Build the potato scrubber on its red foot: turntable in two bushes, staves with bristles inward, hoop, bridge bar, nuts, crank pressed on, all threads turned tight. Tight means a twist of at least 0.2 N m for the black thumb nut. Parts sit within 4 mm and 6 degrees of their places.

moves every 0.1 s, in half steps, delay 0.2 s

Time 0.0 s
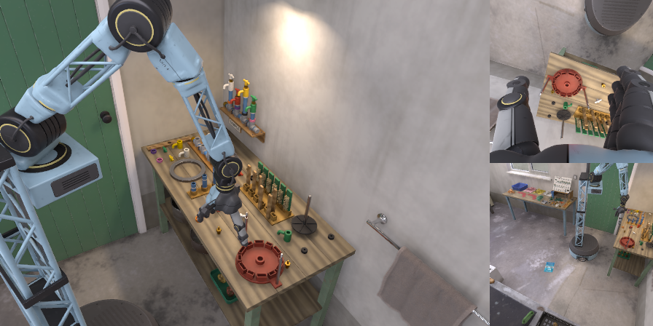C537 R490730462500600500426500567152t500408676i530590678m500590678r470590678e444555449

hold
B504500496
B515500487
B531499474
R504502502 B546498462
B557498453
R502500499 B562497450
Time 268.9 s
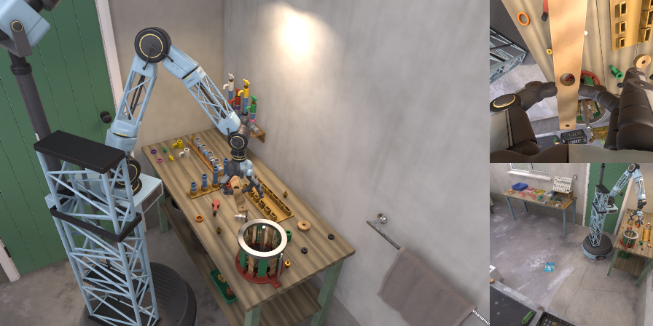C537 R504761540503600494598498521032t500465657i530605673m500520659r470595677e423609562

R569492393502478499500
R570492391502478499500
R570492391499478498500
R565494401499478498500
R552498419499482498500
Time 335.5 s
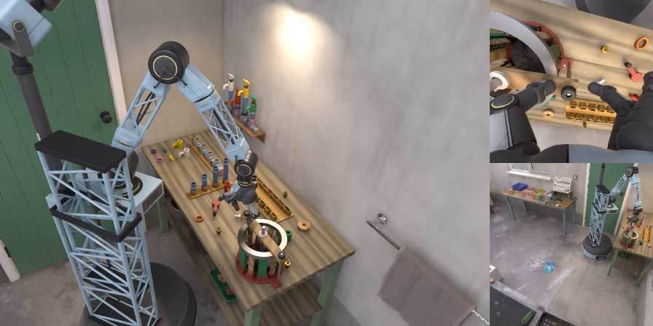C537 R506775523500600503441498581057t500460666i530624657m500541669r470625657e439613533

R500502500t500496502
R498498501
R502490503t500496502
R508486505498502501500t500496502
R514488507498504501500t500499500
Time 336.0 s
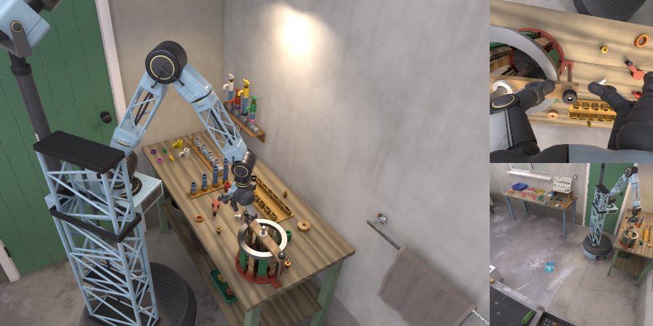C537 R506775523501600503441498581059t500458667i530624657m500541669r470625657e438612532

R520496513496506500500t500501499
R523500514496506500500
R520500513496506500500
R512500507
hold
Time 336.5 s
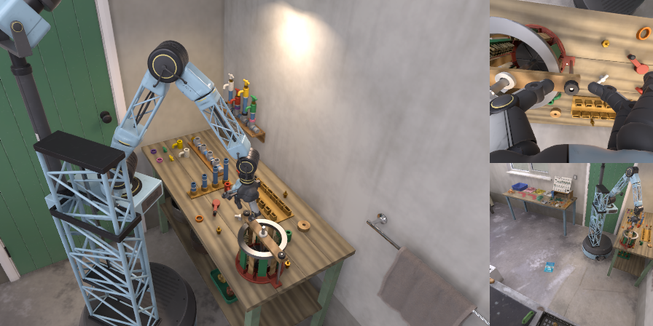C537 R510773525500600501444500583060t500457667i530624657m500541669r470625657e439613535

hold
hold
hold
R475498516
R450498533500502500500
R441498538
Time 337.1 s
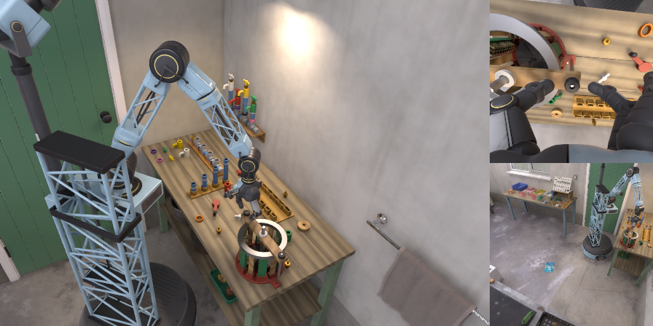C537 R511773526500600500445500584060t500457667i530624657m500541669r470625657e440613536

R456500531
R475502531
R487502539t500502500
R504502543t500503500
R522502538
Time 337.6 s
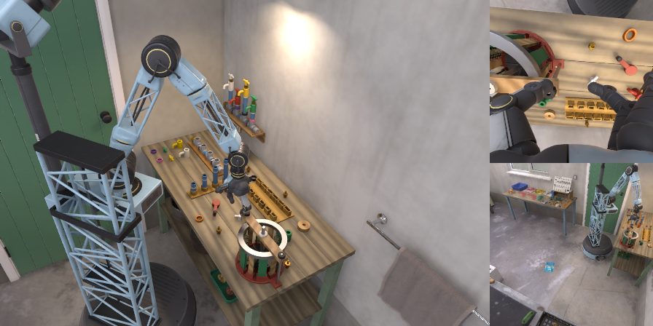C537 R500773534501600500446501584062t500455667i530624657m500541669r470625657e433610539

R535502525501498502500
R538500511
R540500496
R539500482t500498501
R526500466t500496501
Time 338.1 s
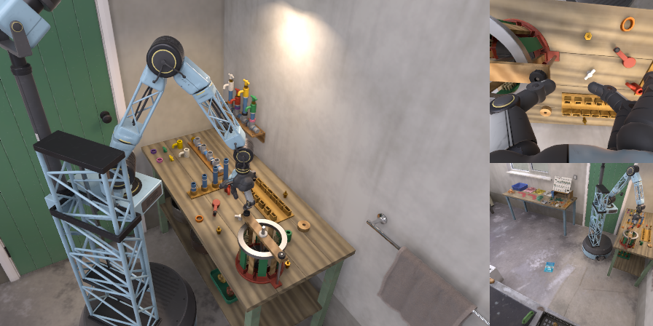C537 R506773541500600500446500584057t500460667i530624657m500541669r470625657e436611543

R512500459t500495501e508504490
R493502457t500494501
R478502462
R465502472t500496501
R460502486
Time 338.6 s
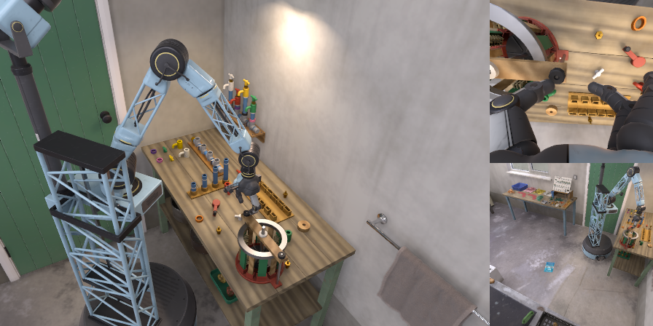C537 R510773533500600500446500584060t500457667i530624657m500541669r470625657e439613541

R460502504
R464500518t500501500
R475500531
R488500536t500503499
R504502540t500505499
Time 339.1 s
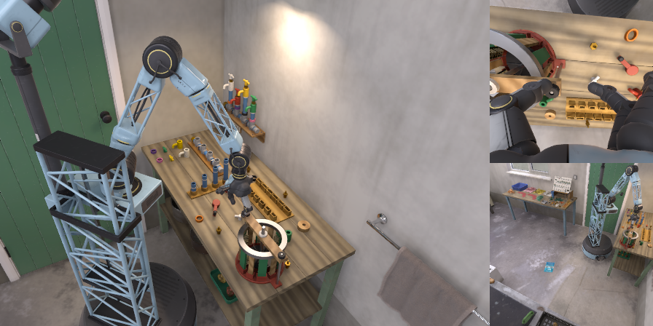C537 R501773532500600500446500584065t500453668i530624657m500541669r470625657e434610539

R522502541t500505499
R538502530
R542502513
R539500494
R536500482t500498501
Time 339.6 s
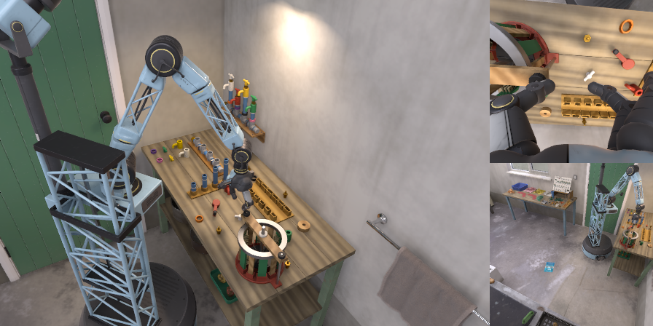C537 R504773540500600500446500584058t500459667i530624657m500541669r470625657e434611543

R524500468t500496501
R513502461t500495502
R494502458t500494502
R479502461
R467502471t500496501
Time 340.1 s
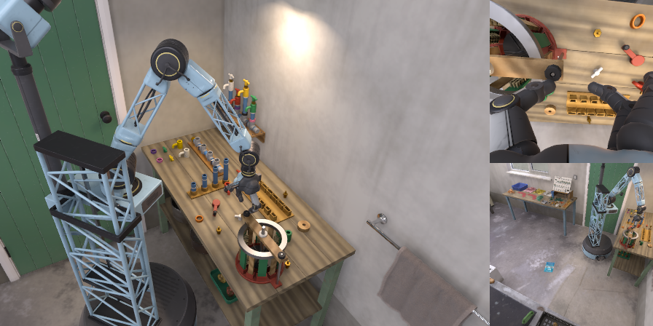C537 R511773535500600500445500584058t500459667i530624657m500541669r470625657e439613541

R460502486
R459500503
R463500517
R475500531t500502500
R487502539t500503499
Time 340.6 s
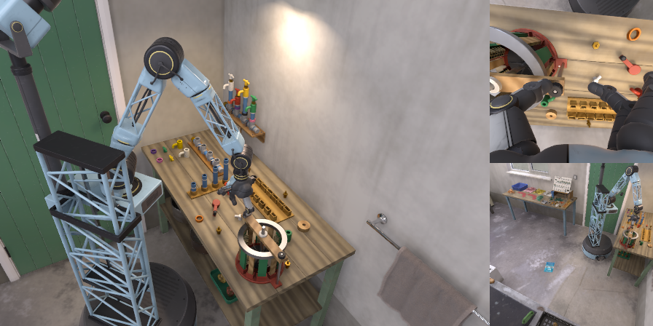C537 R503773531500600500446500584064t500453668i530624657m500541669r470625657e435611538

R504500540t500504499
R522500538t500505499
R539500527
R539502513
R540500496t500499500
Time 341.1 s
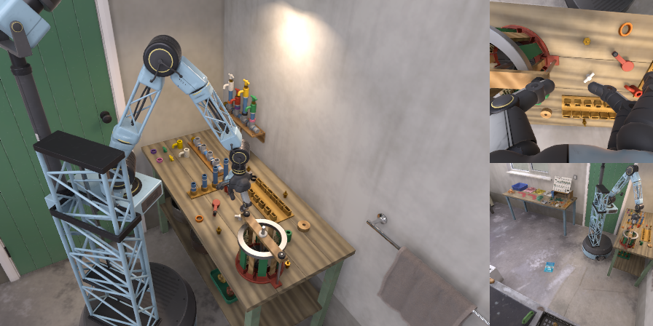C537 R502773540500600500447500585059t500458667i530624657m500541669r470625657e433610542

R536500482
R524502468t500496501
R513502461
R496502460t500495501
R482500461
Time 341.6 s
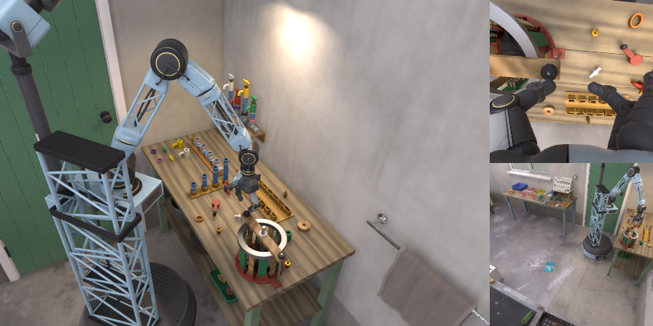C537 R511773537500600500446500584057t500460666i530624657m500541669r470625657e439613541

R483500473t500496501
hold
hold
Rt500501500
Rt500502500
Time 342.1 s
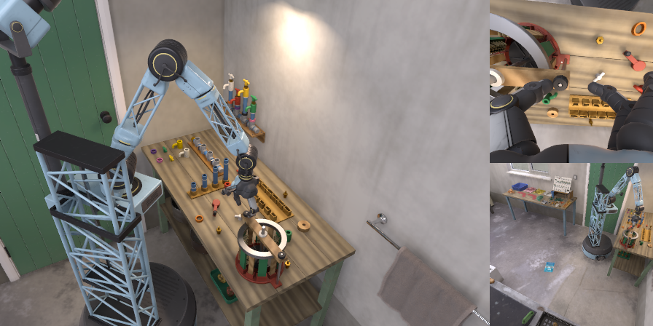C537 R509774531500600500446500584062t500455668i530624657m500541669r470625657e438612538

hold
R502500496t500504495m500497496
R513500480t500507490m500494491
R520500468t500510491m500491492e514508496
R515502476t500510494m500490495e513506499
R505504492m500496499
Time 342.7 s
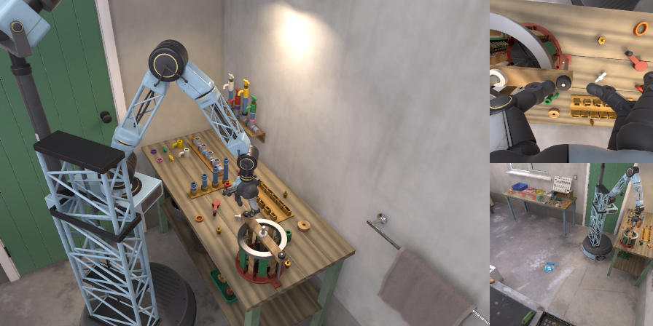C537 R510774528500600500446500584051t500461662i530624657m500536663r470625657e439613537

R500504500m500496500
R500508500t500495506i500500501m500495498r500499501
R500512500t500491506i500501500m500499500r500500499
R498514501t500496500m500499500
R500510500t500502497m500501501
